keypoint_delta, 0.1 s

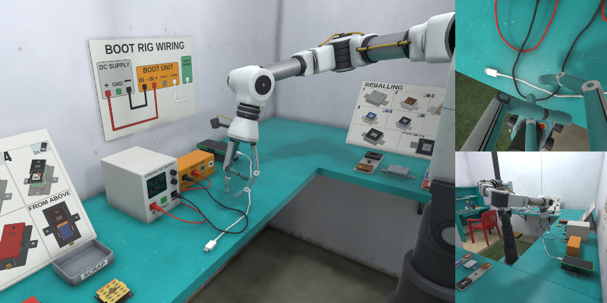R 1 400 699, -23 95 -19, 72 30 62, 49, tips 0 53 155, 17 10 200, -17 10 200. Base. Camera 487, 0 38 93, 100 1 0

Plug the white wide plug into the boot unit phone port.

R483504458517499476504502500i500500500m499500500 B500500500
